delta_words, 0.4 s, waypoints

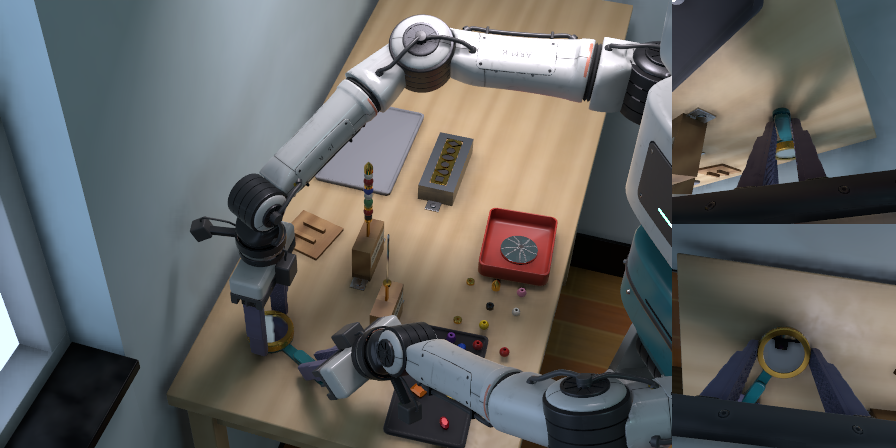R -120 1257 1012, 0 100 0, 33 0 94, 70. L -51 1260 942, -47 75 47, -71 0 -71, 21. Base. Camera 1279, -1 72 70, 100 2 0

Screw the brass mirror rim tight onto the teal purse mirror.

R right 0 cw 31 close 10 L right 0 cw 1 close 21 B499500500
